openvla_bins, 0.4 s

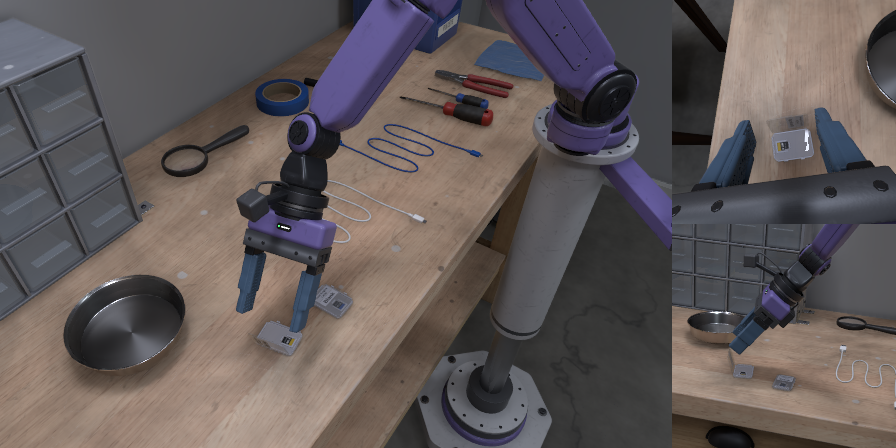R -78 106 660, -24 96 13, -92 -27 29, 62. Camera 605, 0 -73 -69

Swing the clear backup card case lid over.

120 152 129 137 132 125 168
